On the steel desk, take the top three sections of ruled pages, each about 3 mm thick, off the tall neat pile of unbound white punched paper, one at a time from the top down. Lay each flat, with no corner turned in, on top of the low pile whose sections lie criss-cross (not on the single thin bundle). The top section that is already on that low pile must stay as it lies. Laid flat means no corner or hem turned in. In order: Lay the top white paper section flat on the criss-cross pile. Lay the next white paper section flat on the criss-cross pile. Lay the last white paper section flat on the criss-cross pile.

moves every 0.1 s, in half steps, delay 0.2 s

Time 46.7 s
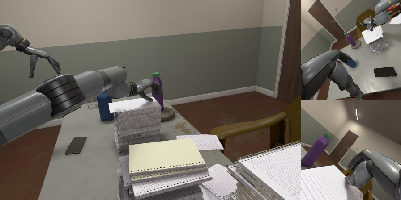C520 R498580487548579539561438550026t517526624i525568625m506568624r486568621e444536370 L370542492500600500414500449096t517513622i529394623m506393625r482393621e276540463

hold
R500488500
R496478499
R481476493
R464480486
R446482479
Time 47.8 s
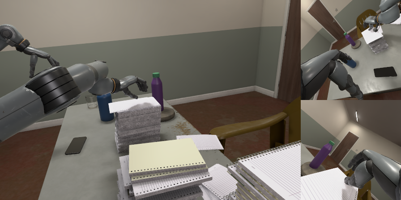C520 R476573480547578542558437552031t516523624i526571625m506571624r485571621e445529360 L370542492500600500414500449096t517513622i529394623m506393625r482393621e276540463

R405506475502484499500
R405506475502484499500e499488481
R410510474503484497500
R415518477503484497500
R444538485501490498500
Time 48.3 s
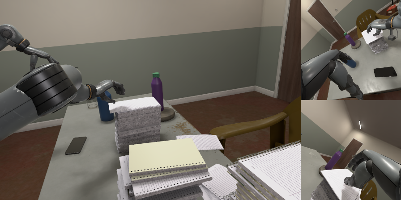C520 R447574472542575552547433558032t516523624i526571625m506571624r485571621e446527354 L370542492500600500414500449096t517513622i529394623m506393625r482393621e276540463

R475556493
R494552500
R498536501
R500516500
R501504498
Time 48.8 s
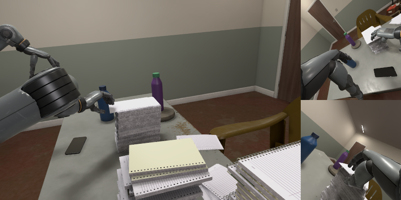C520 R442585471541574553545433559032t516523624i526571625m506571624r485571621e447530357 L370542492500600500414500449096t517513622i529394623m506393625r482393621e276540463

hold
hold
R509498505
R519498507
R525500509
